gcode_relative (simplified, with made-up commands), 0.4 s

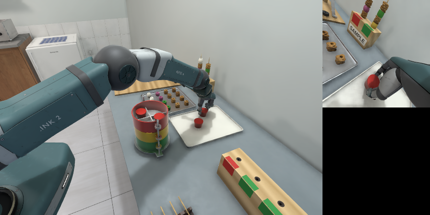R 588 548 885, -9 2 -100, 78 62 -6, 23, tips 15 20 125, 15 74 125, 6 43 74. Base. Camera 406 -118 1382, -3 81 -58, 100 2 -2

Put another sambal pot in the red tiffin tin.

G91 G1 X0.0 Y0.0 Z0.0 A0.0 B0.0 C0.0 S7.5
M100 (thumb) -0.1 2.7 -0.9
M100 (index) 0.0 -2.6 -0.9
M100 (middle) 0.0 0.0 -3.7
